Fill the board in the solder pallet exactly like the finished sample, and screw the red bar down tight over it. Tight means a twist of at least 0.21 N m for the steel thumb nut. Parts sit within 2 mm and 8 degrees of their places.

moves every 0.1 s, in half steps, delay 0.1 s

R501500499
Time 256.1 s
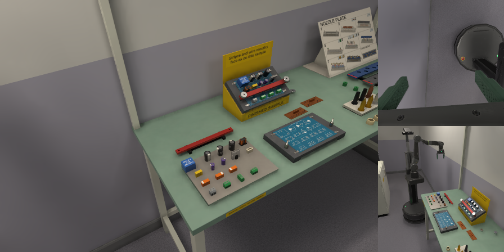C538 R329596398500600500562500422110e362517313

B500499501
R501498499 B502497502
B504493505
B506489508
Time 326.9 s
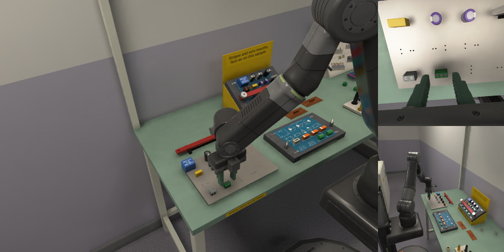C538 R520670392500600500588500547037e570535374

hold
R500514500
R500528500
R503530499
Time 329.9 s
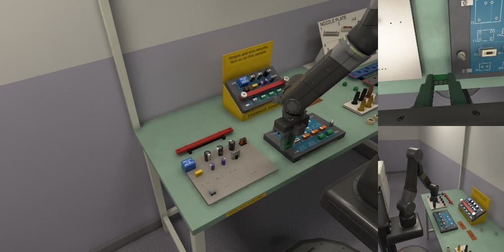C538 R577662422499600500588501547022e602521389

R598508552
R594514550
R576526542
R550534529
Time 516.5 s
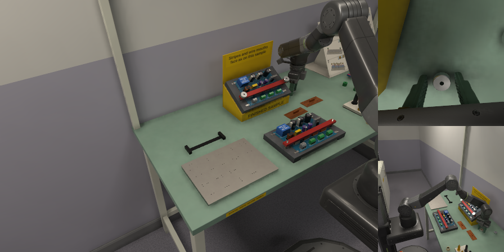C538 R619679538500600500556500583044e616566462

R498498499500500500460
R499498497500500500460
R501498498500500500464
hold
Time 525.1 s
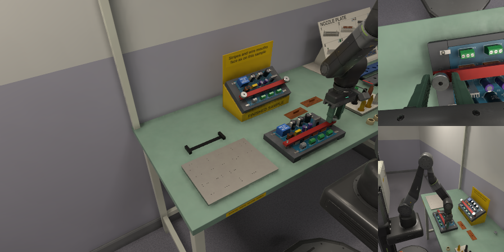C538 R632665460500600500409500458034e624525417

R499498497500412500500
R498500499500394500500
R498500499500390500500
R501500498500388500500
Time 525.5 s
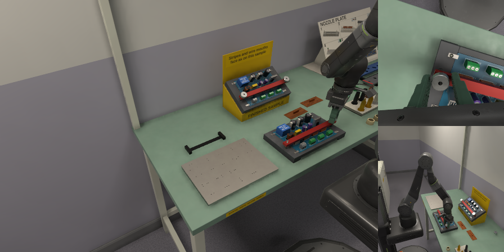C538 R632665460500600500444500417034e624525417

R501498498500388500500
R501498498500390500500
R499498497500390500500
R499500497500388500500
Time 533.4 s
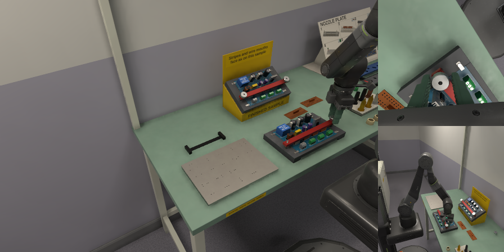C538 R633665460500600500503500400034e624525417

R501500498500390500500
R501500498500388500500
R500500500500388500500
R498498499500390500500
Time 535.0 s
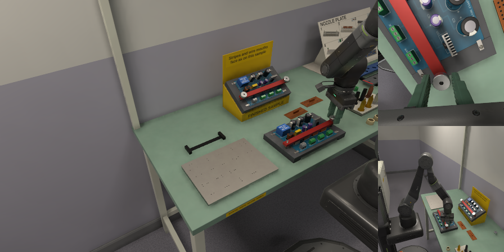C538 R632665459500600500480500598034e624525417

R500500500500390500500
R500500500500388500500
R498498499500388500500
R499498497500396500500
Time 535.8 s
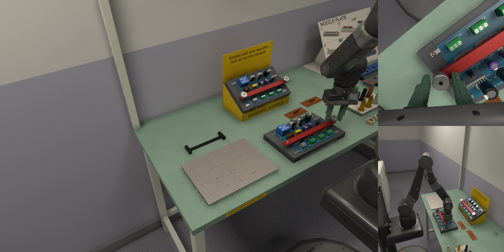C538 R633665460500600500400500504034e624525417

hold
hold
R500500500
hold
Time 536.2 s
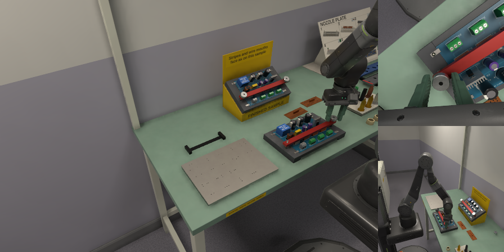C538 R633665459500600500400500504027e624525417

hold
R500500500502506501500
R500500500502546501500
R500500500500588500500
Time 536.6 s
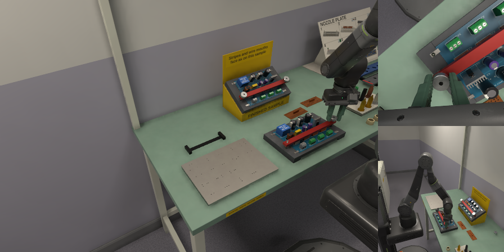C538 R633665459500600500401500510026e624525417

R500500500500606500500
R500500500500610500500
R501500498500612500500
R501500498500612500500
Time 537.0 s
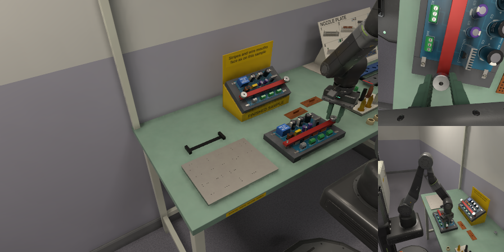C538 R632665459500600500437500578026e624525417

R501500498500612500500
R501500498500612500500
R502500497500610500500
R502500497500610500500
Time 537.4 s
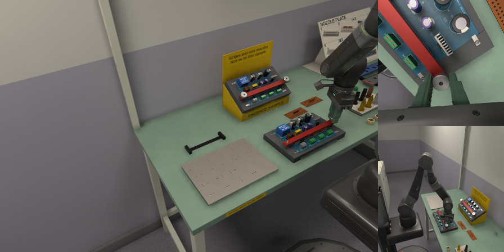C538 R632665460500600500515500599026e624525417

R502500497500612500500
R502500497500612500500
R501498496500612500500
R502498494500612500500
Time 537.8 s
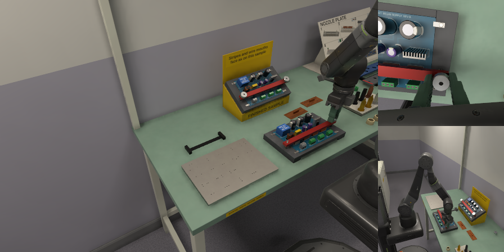C538 R632665460500600500583500556026e624525417

R502498494500610500500
R502498494500610500500
R499498494498612499500
R499498494498612499500
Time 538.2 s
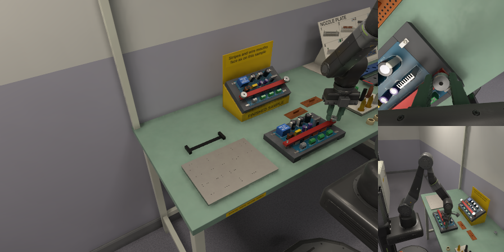C538 R633665460500600500597500477026e624525417

R499498494500610500500
R499498494500610500500
R499498494500612500500
R498498496500612500500
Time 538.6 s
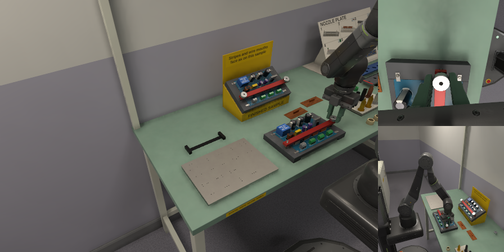C538 R633665460500600500549500413026e624525417

R498498496500612500500
R498498496500612500500
R497498498500610500500
R497498498500610500500
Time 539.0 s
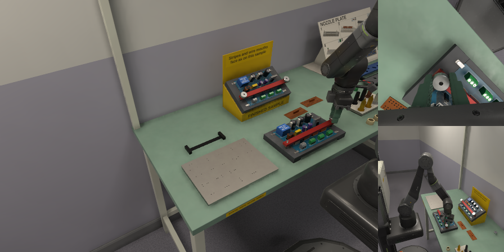C538 R633665460500600500468500405026e624525417

R497498498500612500500
R497498498500604500500
R498498499500564500500
R498498499500524500500
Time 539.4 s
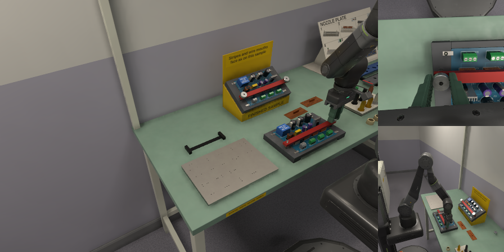C538 R633665459500600500412500453026e624525417

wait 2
R498498499500498500510
R498498499500498500508
hold
R498498499500500500500
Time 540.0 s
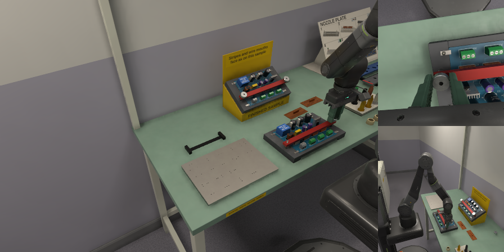C538 R633665459500600500410500457026e624525417

R498498499500492500500
R501500498500454500500
R501500498500412500500
R499500497500394500500
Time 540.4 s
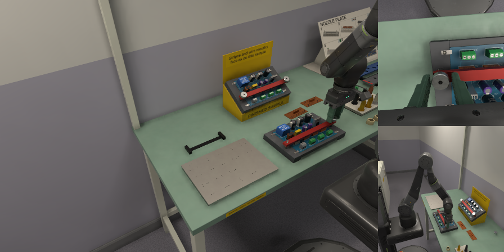C538 R633665460500600500416500445034e624525417

R498498499500390500500
R501498498500388500500
R501498498500388500500
R499500497500390500500
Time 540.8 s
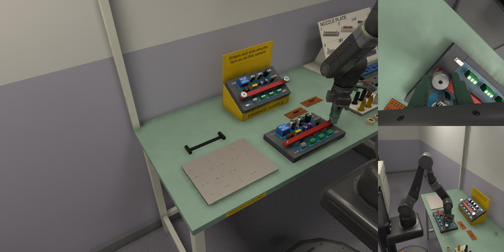C538 R633665460500600500482500402034e624525417

R498500499500390500500
R500500500500388500500
R501498498500388500500
R499498497500390500500
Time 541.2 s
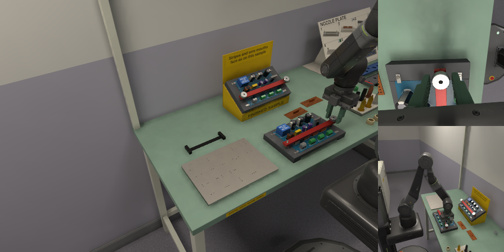C538 R633665460500600500561500421034e624525417

R499500497500390500500
R500500500500388500500
R500498500498388499500
R499498497500390500500
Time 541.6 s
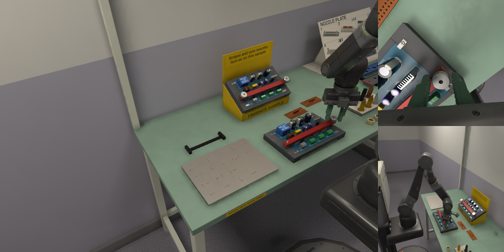C538 R633665460500600500600500491034e624525417

R499500497500390500500
R501500498500388500500
R500500500500388500500
R501498498500390500500
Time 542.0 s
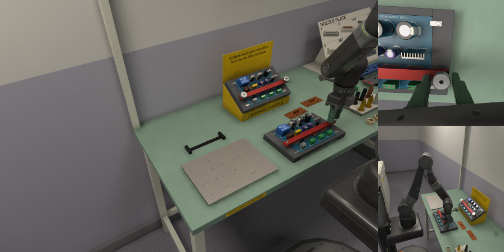C538 R633665459500600500574500567034e624525417

R499498497500390500500
R499498497500388500500
R498500499500388500500
R500500500502390501500
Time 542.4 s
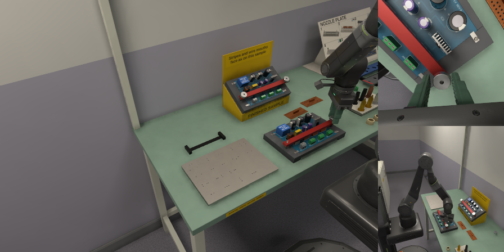C538 R633665459500600499500501600034e624525417

R500500500502390501500
R501498498500388500500
R499498497500388500500
R499500497500390500500
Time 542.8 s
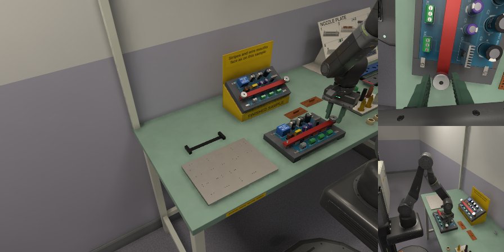C538 R633665460500600500426500568034e624525417

R499500497500398500500
R500500500500434500500
R500498500
hold
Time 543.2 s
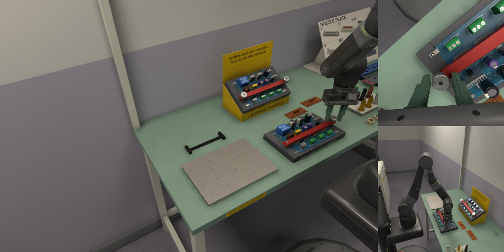C538 R632665460500600499400500506034e624525417

R499498497502500501466
hold
R501500498
hold
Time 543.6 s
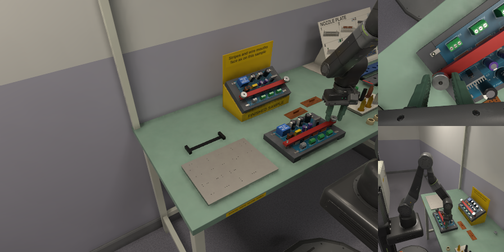C538 R632665459500600500400500504034e624525416

hold
hold
R498498499500508500500
R498498499500546500500
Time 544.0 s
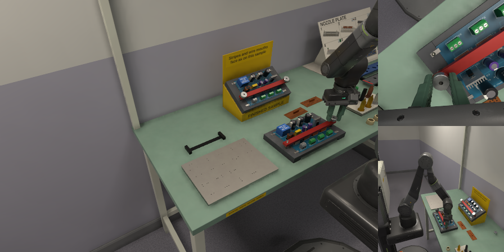C538 R633665459500600500400500504026e624525417

R500498500500588500500
R501498498500608500500
R501498498500610500500
R501498498500610500500
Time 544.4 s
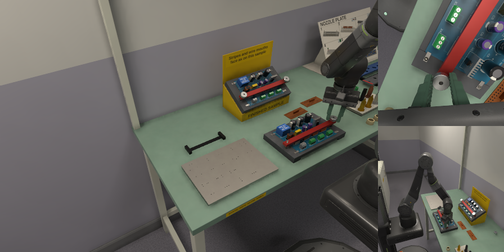C538 R632665460500600500416500555026e624525417

R501498498500612500500
R501498498500612500500
R501498498500610500500
R502498497500610500500
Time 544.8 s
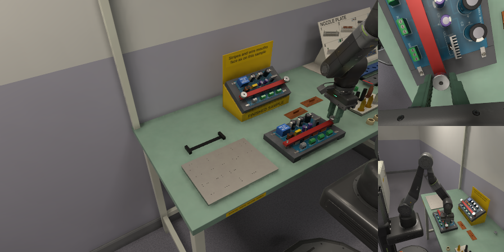C538 R632665460500600500484500599026e624525417

R502498497500612500500
R502498497500612500500
R501498496500612500500
R501498496500612500500
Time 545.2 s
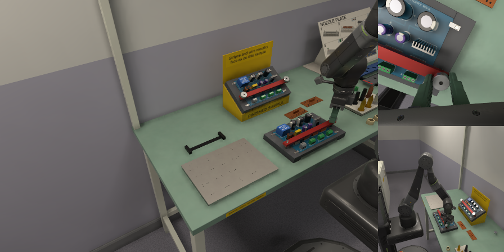C538 R632665460500600500562500579026e624525417

R501498496500610500500
R501498496500610500500
R501498496500612500500
R501498496500612500500
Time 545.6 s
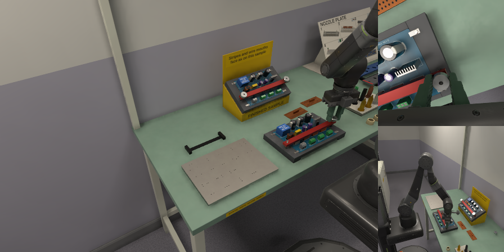C538 R633665460500600500600500508026e624525417

R499498494500610500500
R499498494500610500500
R499498494499612502500
R498498496499612502500
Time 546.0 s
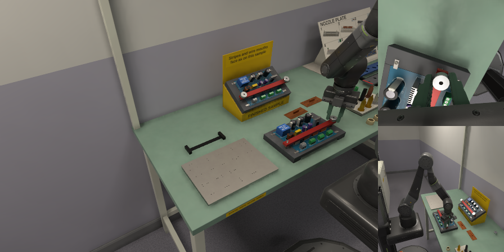C538 R633665460500600500573500432026e624525417

R498498496500612500500
R498498496500612500500
R498498496500610500500
R498498496500610500500
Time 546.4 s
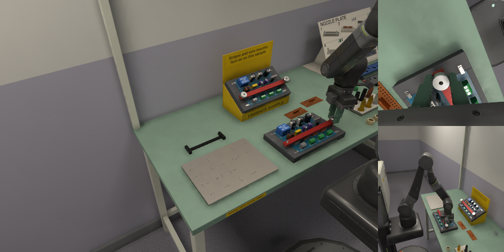C538 R633665460500600500499500400026e624525417

R498498496500612500500
R497498498500612500500
R498498499500604500500
R498498499500564500500
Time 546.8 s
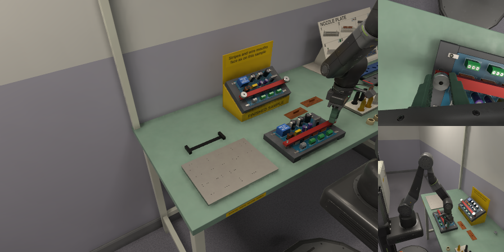C538 R633665460500600500426500433026e624525417

R498498499500524500500
hold
hold
R498498499500498500510
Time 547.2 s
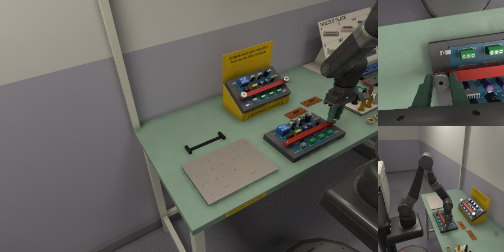C538 R633665459500600500409500457026e624525417

R498498499500498500508
hold
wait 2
R499498497
R499498497500494500500
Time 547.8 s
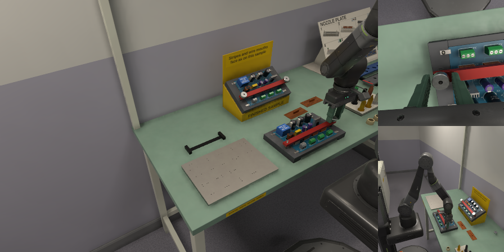C538 R632665460500600500410500457034e624525417

R501498498500456500500
R501500498502416501500
R501500498502396501500
R499500497500394500500
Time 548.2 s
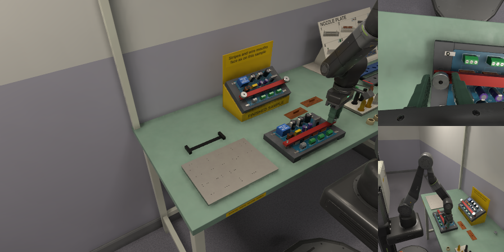C538 R633665460500600500428500431034e624525417

R498498499500392500500
R498498499500392500500
R501498498500394500500
R501500498500394500500
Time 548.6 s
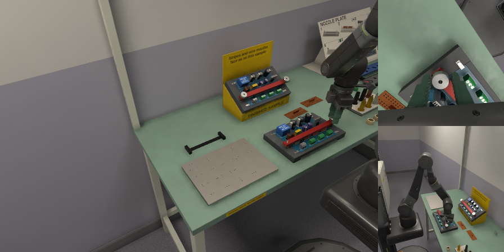C538 R632665460500600500499500400034e624525416

R501500498500392500500
R498500499500392500500
R498498499500392500500
R501498498500394500500
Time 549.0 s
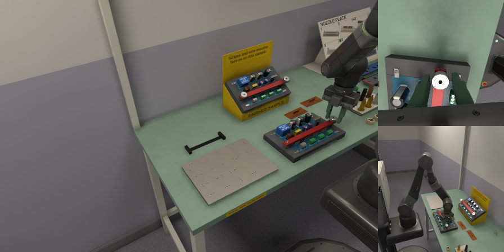C538 R633665460500600500571500430034e624525417

R501500498500394500500
R499500497500392500500
R498500499500392500500
R500498500500394500500
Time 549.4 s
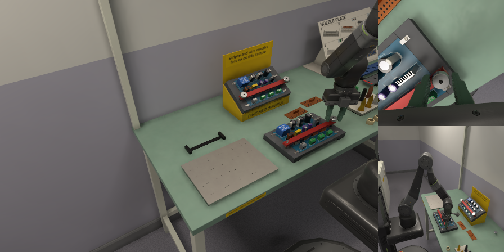C538 R633665459500600500600500502034e624525417

R501498498500394500500
R501498498500392500500
R499500497500392500500
R498500499500392500500
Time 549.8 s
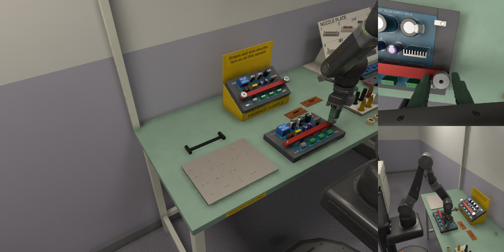C538 R633665459500600500568500573034e624525417

R498500499502392501500
R501498498502400501500
R501498498500438500500
hold
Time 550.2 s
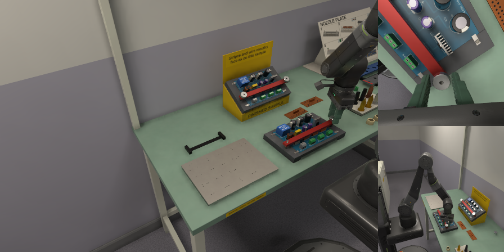C538 R633665460500600500497500600034e624525417

hold
R499500497501500498466
hold
hold
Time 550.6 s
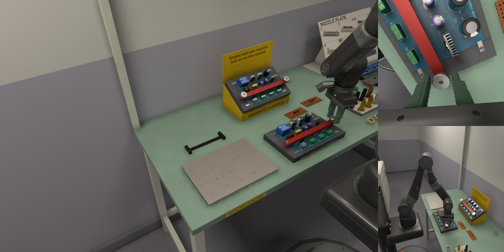C538 R632665460500600500487500599034e624525417

hold
hold
hold
R502498497500508500500
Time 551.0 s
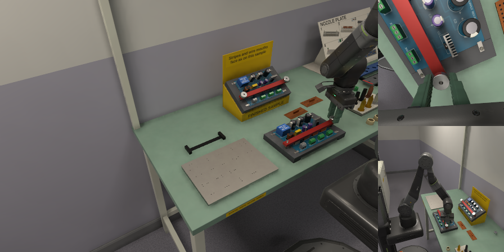C538 R632665460500600500487500599027e624525417

R502498497500542500500
R502498497500580500500
R502498497500598500500
R502498497500602500500
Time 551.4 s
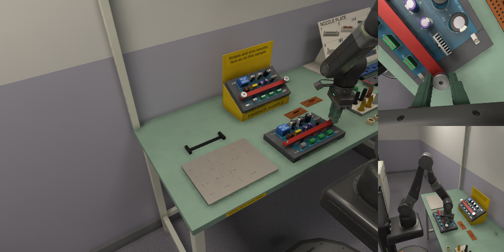C538 R632665460500600500517500599027e624525417

R501498496500604500500
R501498496500604500500
R501498496500604500500
R501498496500604500500
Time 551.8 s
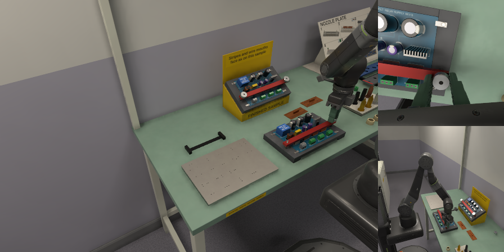C538 R632665460500600500580500560027e624525417

R501498496500602500500
R501498496500602500500
R501498496500604500500
R499498494501604498500
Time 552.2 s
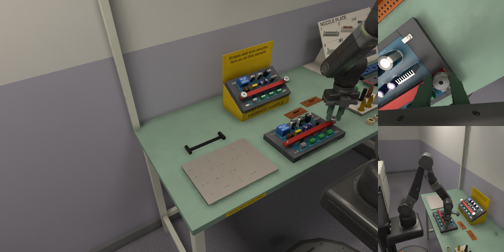C538 R633665460500600500599500489027e624525417

R499498494500604500500
R499498494500604500500
R501498498500604500500
R501498498500604500500
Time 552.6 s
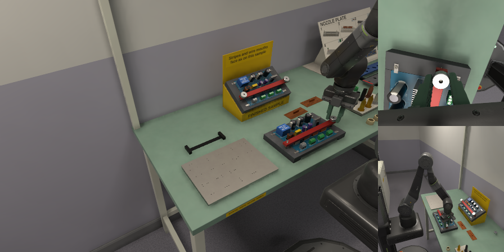C538 R632665460500600500565500424027e624525417

R501498498500606500500
R501498498500598500500
R499500497500560500500
R499500497500524500500
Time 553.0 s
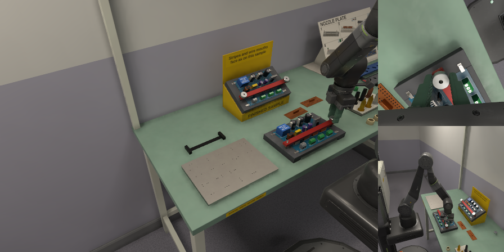C538 R633665460500600500497500400027e624525417

hold
hold
R501500496500502500511
hold
hold
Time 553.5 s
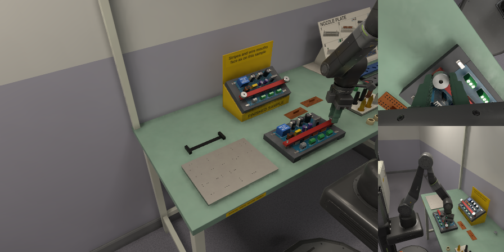C538 R632665460500600500487500401027e624525417

hold
hold
R500498500
hold
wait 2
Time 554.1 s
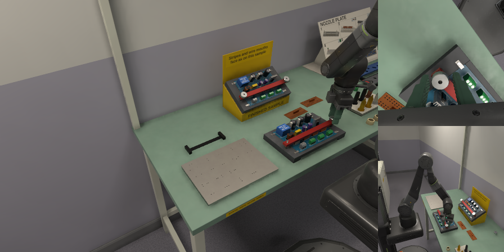C538 R633665459500600500486500401038e624525417

R500472500
R500444500500496500500
R502430504500480500500
R504430512500458500500
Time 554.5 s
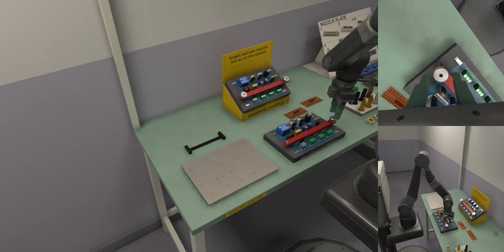C538 R633658460500600500489500401038e625522411

R505440525500440500500
R506456533500428500506
R508468542500424500500
R510476546500422500500
